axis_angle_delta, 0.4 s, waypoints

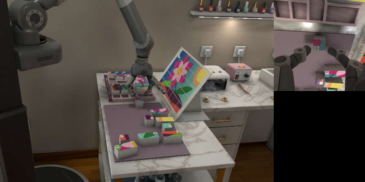R 523 -210 90, 1 1 -100, 84 -54 0, 43, tips 0 -34 176, 30 125 157, 0 32 178, -30 125 157. Base. Camera -403 -1050 717, 66 61 -44, 70 -71 6

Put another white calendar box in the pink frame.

position: 0.0 -0.1 -3.5; rotation: -0.18 -0.01 -0.98 0.1; gripper: 4.3; thumb: 0.0 0.0 0.0; index: 0.0 -0.1 0.0; middle: 0.0 0.0 0.0; ring: 0.0 0.0 0.0
base: 0.0 0.0 0.0
